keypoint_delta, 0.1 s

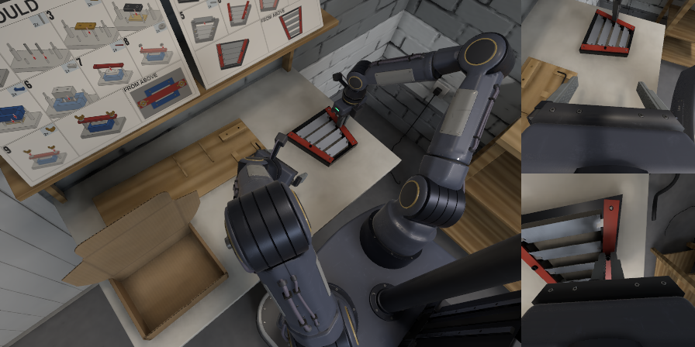R 327 897 709, 0 100 0, 82 0 57, 9. L 106 778 459, 44 71 55, 78 0 -62, 110. Base. Camera 1755, 4 88 48, 100 -4 0

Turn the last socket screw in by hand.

R499499500500500514502500486 L500500500500500500500499500 B500500500
